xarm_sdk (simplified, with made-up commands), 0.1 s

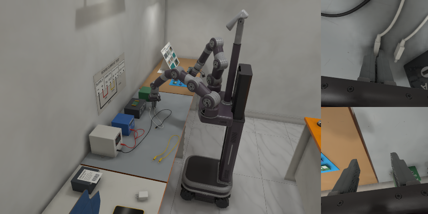R 291 -347 960, 43 0 -90, 0 100 0, 60. L 543 -55 818, 7 -12 -99, 86 52 0, 7. Base. Camera 48 1699 1869, 21 -84 -50, -97 -25 2
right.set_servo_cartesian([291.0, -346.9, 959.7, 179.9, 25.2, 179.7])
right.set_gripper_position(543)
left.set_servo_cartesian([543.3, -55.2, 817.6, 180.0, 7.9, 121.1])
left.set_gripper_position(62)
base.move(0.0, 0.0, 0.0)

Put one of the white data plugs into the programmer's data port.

right.set_servo_cartesian([291.8, -345.0, 959.7, 179.9, 25.2, 179.7])
right.set_gripper_position(515)
left.set_servo_cartesian([543.4, -55.4, 819.5, 180.0, 7.8, 121.1])
left.set_gripper_position(2)
